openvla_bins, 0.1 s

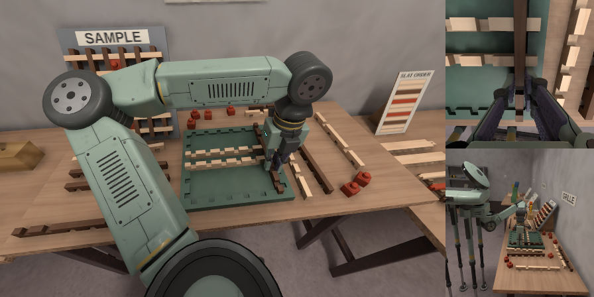R 139 44 473, 0 68 74, 99 -9 8, 13. Base. Head -7 47. Camera 416, 0 -68 -73

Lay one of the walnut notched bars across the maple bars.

128 128 129 128 129 127 58 128 128 128 128 128
